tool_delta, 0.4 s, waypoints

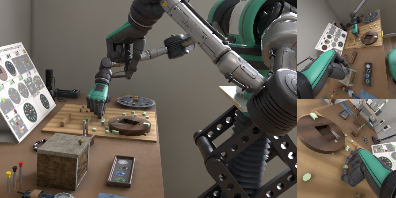R -154 416 1205, -1 100 -1, -10 -1 -100, 8, tips 18 30 107, 20 60 109, 7 46 63, -10 42 56, -22 42 51. L -37 145 777, 0 100 0, 59 0 -81, 0, tips 14 -41 123, 18 -52 126, 6 -44 68, -10 -42 60, -21 -40 54. Base. Camera 1206, 2 26 97, 100 -10 0

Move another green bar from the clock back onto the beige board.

R527512467500500504503t500498499i498505499m500498511r500498509l501498505 L500500500t501497499i501503500m500500499r500500500l500500500 B500500500
